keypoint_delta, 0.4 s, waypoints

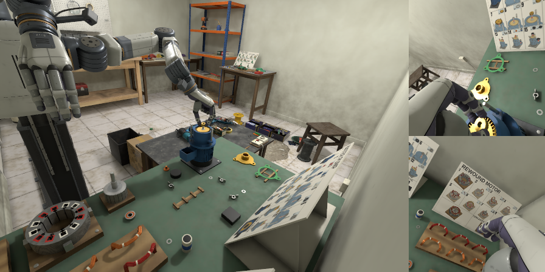R -282 150 389, 1 100 0, 59 0 -81, 96, tips 15 -12 123, 21 106 124, 4 106 125, -13 107 122, -28 104 102. L 17 318 703, 1 100 -1, -100 1 -9, 13, tips 15 -32 124, 24 -59 125, 6 -61 125, -10 -43 56, -22 -42 51. Base. Camera 537, 3 48 88, 100 -6 0

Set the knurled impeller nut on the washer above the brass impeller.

Rr500500500 L502512525513499499485500503t500494499i500502499m500503499r500500500l500500500 B500500500
